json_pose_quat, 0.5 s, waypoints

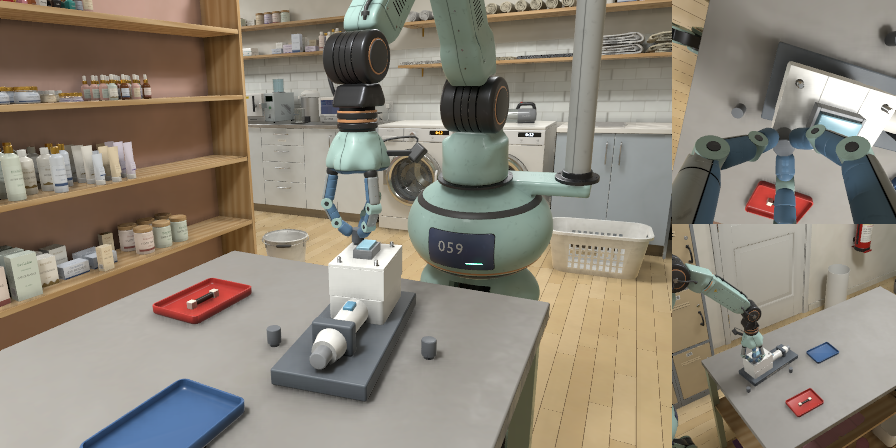R 431 -58 934, 1 0 -100, 100 -10 1, 13, tips 0 -14 145, 12 7 144, -13 9 145. Base. Camera 1120 283 1145, -85 -47 -26, -48 88 -3
{"arm": {"position": [0.431, -0.058, 0.934], "rotation": [0.004, 0.740, 0.672, 0.001], "gripper": 0.013, "thumb": [0.000, -0.014, 0.145], "index": [0.012, 0.007, 0.144], "middle": [-0.013, 0.009, 0.145]}, "base": [0.000, 0.000, 0.000]}

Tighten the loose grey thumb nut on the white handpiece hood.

{"arm": {"position": [0.430, -0.059, 0.936], "rotation": [0.000, 0.952, 0.305, 0.002], "gripper": 0.001, "thumb": [0.000, 0.003, 0.135], "index": [-0.008, -0.005, 0.130], "middle": [0.008, -0.006, 0.129]}}
